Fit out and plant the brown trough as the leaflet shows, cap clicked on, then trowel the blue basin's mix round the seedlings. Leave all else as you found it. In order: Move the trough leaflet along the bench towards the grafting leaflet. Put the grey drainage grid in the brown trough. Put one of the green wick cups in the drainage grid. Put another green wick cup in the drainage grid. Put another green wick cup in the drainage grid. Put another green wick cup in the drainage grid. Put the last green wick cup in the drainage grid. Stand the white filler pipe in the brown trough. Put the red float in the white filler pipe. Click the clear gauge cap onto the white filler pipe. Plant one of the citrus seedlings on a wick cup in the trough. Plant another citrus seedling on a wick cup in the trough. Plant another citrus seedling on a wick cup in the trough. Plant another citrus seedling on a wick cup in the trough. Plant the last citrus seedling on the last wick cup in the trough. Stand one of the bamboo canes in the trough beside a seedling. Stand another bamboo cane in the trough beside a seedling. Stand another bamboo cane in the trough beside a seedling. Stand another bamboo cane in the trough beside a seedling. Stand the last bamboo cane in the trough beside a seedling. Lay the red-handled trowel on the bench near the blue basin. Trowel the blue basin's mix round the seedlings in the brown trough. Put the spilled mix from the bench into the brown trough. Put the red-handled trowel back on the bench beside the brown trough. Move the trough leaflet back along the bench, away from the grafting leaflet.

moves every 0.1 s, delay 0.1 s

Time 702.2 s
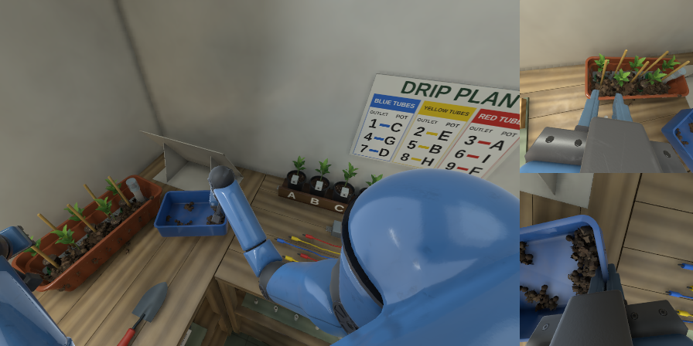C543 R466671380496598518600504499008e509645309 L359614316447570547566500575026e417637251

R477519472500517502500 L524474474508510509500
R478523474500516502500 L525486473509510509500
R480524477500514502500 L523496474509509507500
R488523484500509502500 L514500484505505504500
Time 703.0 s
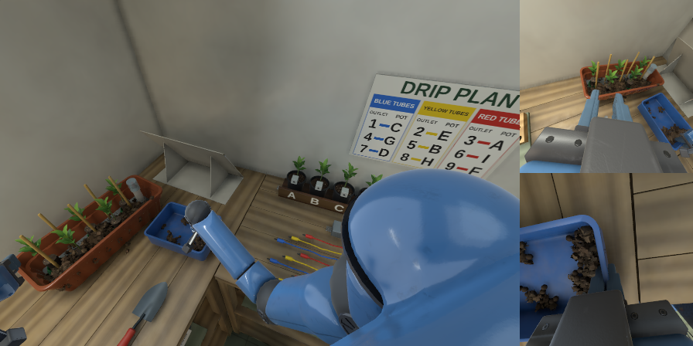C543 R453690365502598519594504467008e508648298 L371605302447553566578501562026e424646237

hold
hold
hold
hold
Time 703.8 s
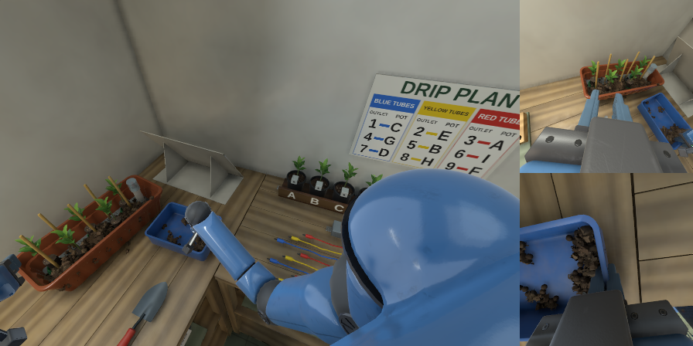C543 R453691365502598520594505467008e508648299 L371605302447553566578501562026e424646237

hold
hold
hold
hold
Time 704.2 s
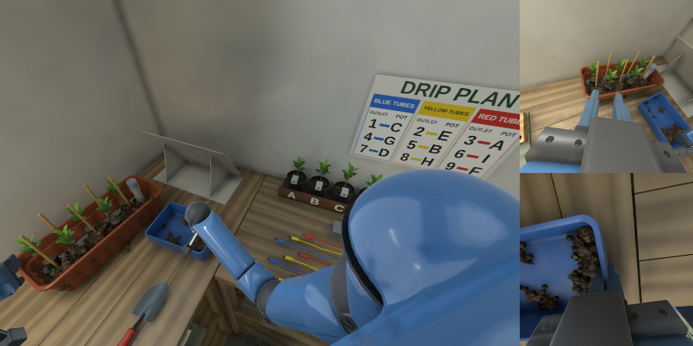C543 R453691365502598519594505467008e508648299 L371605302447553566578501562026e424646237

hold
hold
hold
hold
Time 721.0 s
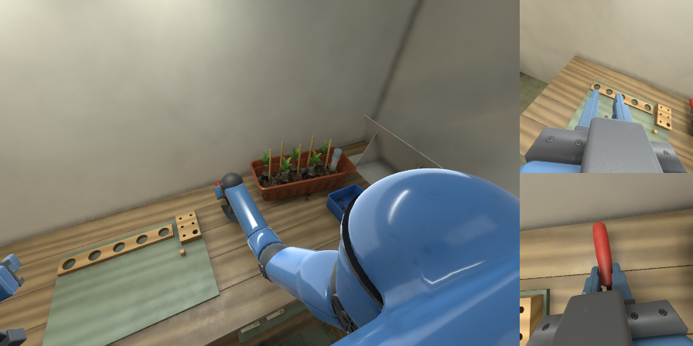C543 R458688421474582551589500545022e509639319 L371605302447553567579500562026e424647236

R501514501
R501513499
R500507499
R500502499
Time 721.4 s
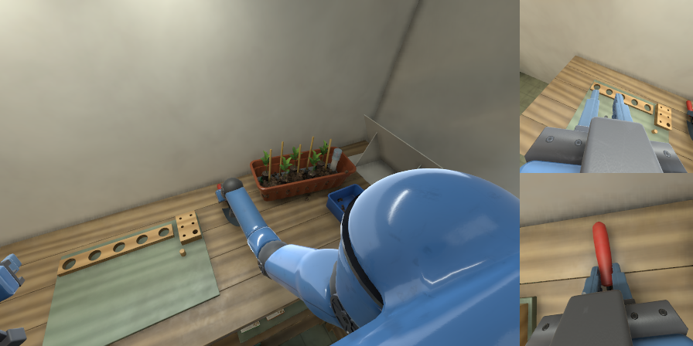C543 R458694422475582551590500544022e509638321 L371605302447553567579500562026e424647236

hold
hold
hold
hold
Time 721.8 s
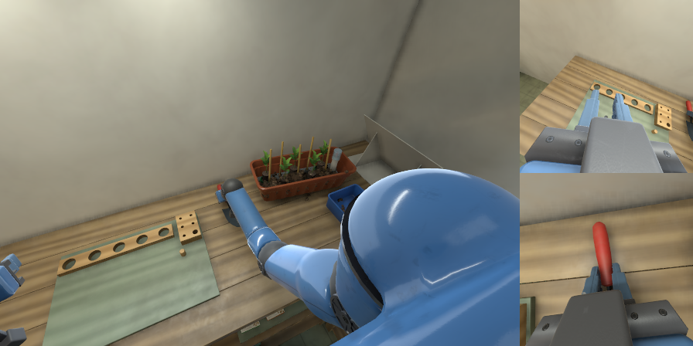C543 R458694422475582551590500544022e509639320 L371605302447553567579500562026e424647236

hold
hold
R500500500500500500524
hold
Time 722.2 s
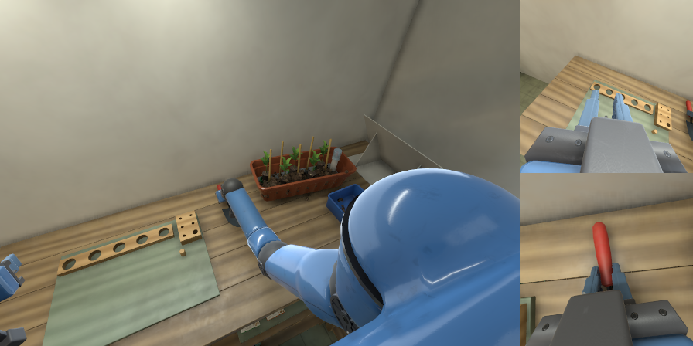C543 R458694422475582551590500544022e509639320 L371605302447553567579500562026e424647236

hold
hold
hold
hold
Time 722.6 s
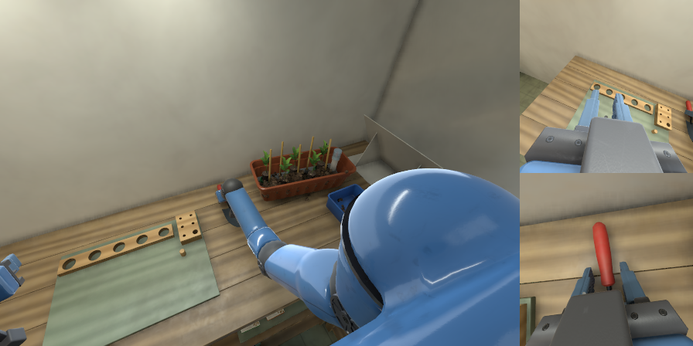C543 R458694422475582551590500544046e509638321 L371605302447553567579500562026e424647236

R501495497
R505483489
R508472482
R509469480501501500500
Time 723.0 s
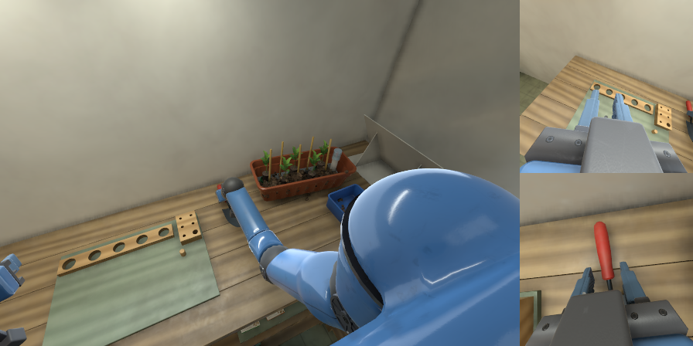C543 R460689418475582551590500544046e510640318 L371605302447553567579500562026e424647236

R511469481
R516467484500500499500
R523465489501500498500
R533467497501500497500
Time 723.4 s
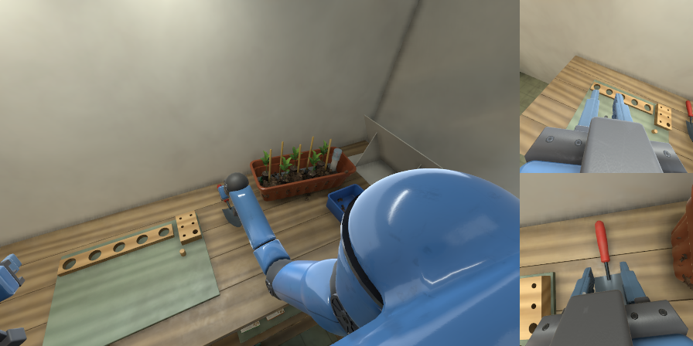C543 R466675411475582552590499544046e514645311 L371605302447552567579500562026e424647236

R542469503502500497500
R546471507502500497500
R547473509502501496497
R547474509502501495497
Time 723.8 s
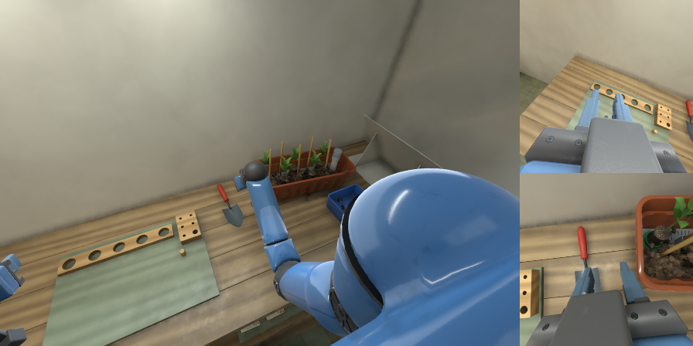C543 R484661412479581555590494544046e519646310 L371605302447552567579500562026e424647236

R547475508502500496500
R548476508502500496500
R549478508503501496500
R549479508503501496500
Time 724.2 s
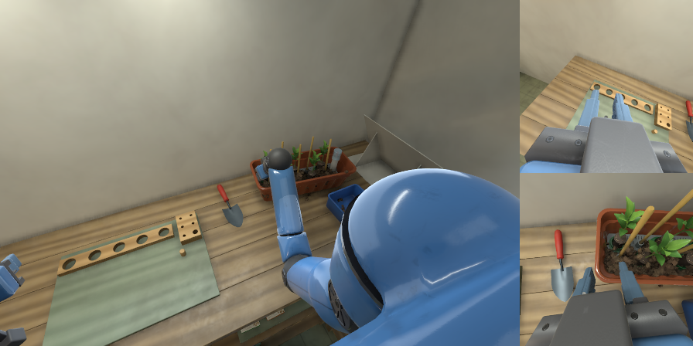C543 R505650415484580558589486543043e525645314 L371605302447553567579500562026e424647236

R549479508502501496500
R550480508502501495500
R550482508502500495500
R550482509502500496500
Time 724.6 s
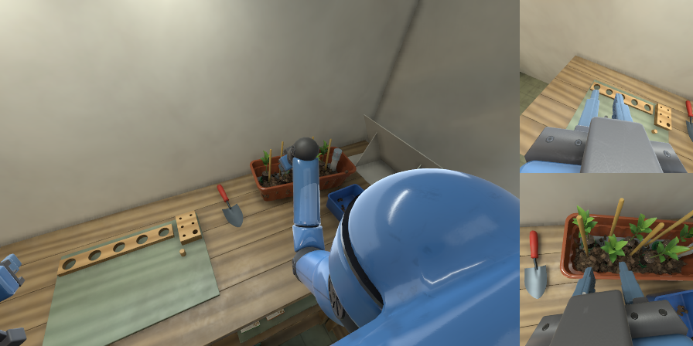C543 R528642419490579561589479541043e532643318 L371605302447552567579500562026e424647236

R550483508503501496500
R551484508503501496500
R551485508502501495500
R551486507502501495500
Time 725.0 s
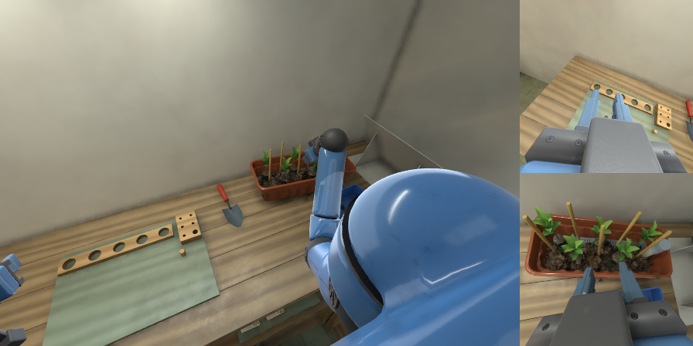C543 R550634423495577564587472540043e540640323 L371605302447552567579500562026e424647236

R552488507503500496500
R552489507503500496500
R553491507503501495500
R553492507503501495500
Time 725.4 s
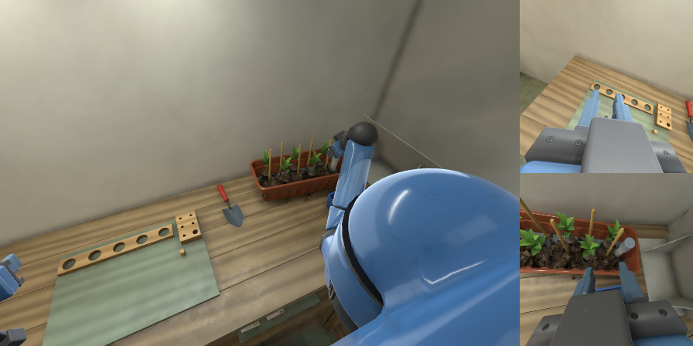C543 R574629426500575567585465539043e550635327 L371605302447552567579500562026e424647236

R553493507503501495500
R552496507503501495500
R553498507503501495500
R553501507503500495500
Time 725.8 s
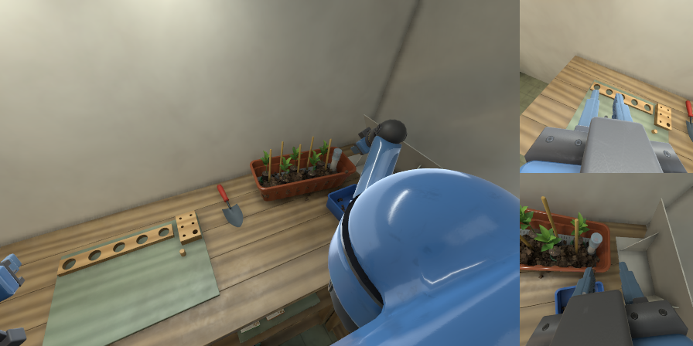C543 R597627429506571570583457536043e561630330 L371605302447552567579500562026e424647236

R552502507503500495500
R553499507502501496500
R544496505501501497500
R523497502
